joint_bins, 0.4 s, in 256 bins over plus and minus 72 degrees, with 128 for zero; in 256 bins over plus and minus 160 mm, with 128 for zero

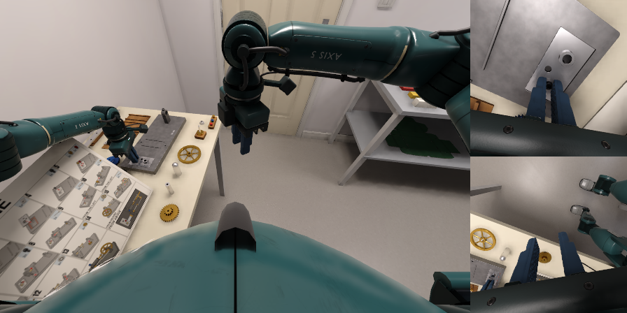R joints 97 19 -88 103 -82 93 -34, 395 -13 293, -1 1 -100, -88 -47 1, 28. L joints 75 40 -106 47 -80 63 -78, 561 403 36, 0 -1 -100, -99 -11 0, 9. Torso joints 489. Base. Head 0 50. Camera 106 0 592, 64 0 -77, 0 -100 0

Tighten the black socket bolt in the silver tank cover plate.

128 128 128 128 128 128 128 64 127 128 130 127 127 129 125 55 128 128 128 128 128 128
